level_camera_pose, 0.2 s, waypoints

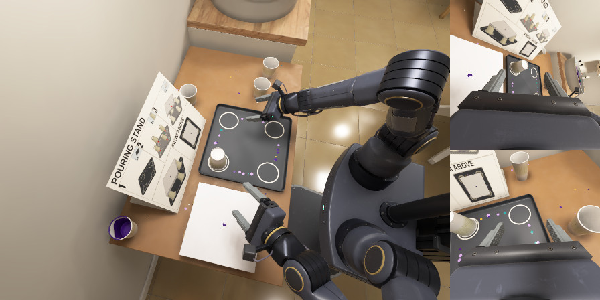R 131 719 510, -69 65 30, 41 1 91, 92. L 58 591 117, -50 48 72, 28 -70 66, 84. Base. Camera 838, 2 91 41, 100 -2 0
R533680378431565530541501591092 L514648279450548572528430566084 B500500500

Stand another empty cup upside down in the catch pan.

R546679399439566544558500581092 L521641298456537582513412547084
